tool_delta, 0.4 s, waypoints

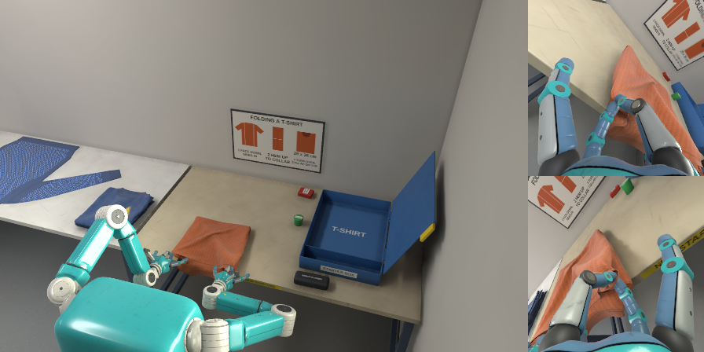R -150 1406 1272, 30 31 90, -9 95 -30, 0, tips 0 -8 121, 75 0 122, 0 2 118, -75 0 122. L -429 1404 1363, 30 32 90, 10 -95 30, 0, tips 0 7 125, 75 0 122, 0 -2 121, -75 0 122. Base. Camera 1456, 0 58 82, 100 1 0

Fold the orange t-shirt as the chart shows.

R501475493498500500500t500510493i500500500m500490493r500500500 L500524493502500500500t500468473i500500500m500532468r499500500 B500500500
